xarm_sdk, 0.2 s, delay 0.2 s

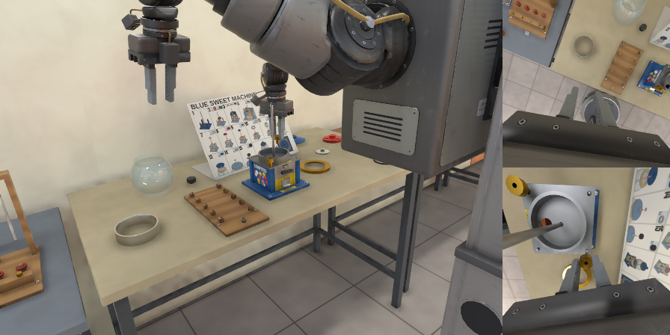R 631 -53 157, 0 0 -100, 96 26 0, 23. L 423 400 383, 19 9 -98, 18 -98 -5, 30. Base. Camera -278 620 497, 79 -48 -37, -54 -84 -7
right.set_servo_cartesian([631.5, -53.0, 157.5, 179.9, 0.1, 105.3])
right.set_gripper_position(180)
left.set_servo_cartesian([423.1, 399.5, 382.6, -177.1, -11.9, 9.9])
left.set_gripper_position(230)
base.move(0.0, 0.0, 0.0)

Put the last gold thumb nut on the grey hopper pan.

right.set_servo_cartesian([632.7, -50.4, 142.5, 179.8, 0.1, 105.2])
right.set_gripper_position(2)
left.set_servo_cartesian([423.5, 400.0, 382.4, -177.1, -11.9, 9.9])
